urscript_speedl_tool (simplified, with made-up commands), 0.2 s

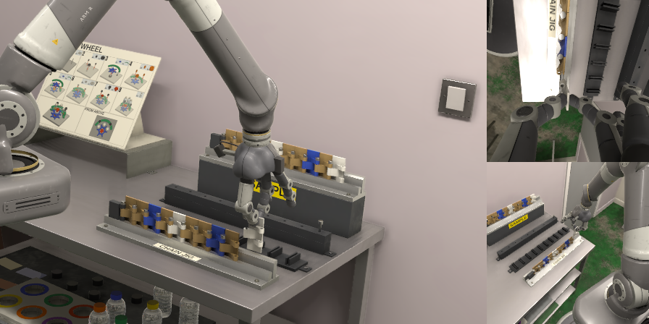R 78 628 1669, 8 99 13, 53 -15 83, 0, tips 0 -12 175, 30 96 176, 0 9 178, -30 101 173. Base. Camera 775, 2 29 96, 100 -8 0

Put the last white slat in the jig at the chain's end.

speedl(in_tool([0.003, -0.029, -0.001, 0.01, -0.03, 0.17]), a=5)
rq_move(255)
set_thumb([0.000, 0.000, 0.000])
set_index([0.000, 0.000, 0.000])
set_middle([0.000, 0.000, 0.000])
set_ring([0.000, -0.014, 0.007])
set_base([0.000, 0.000, 0.00])
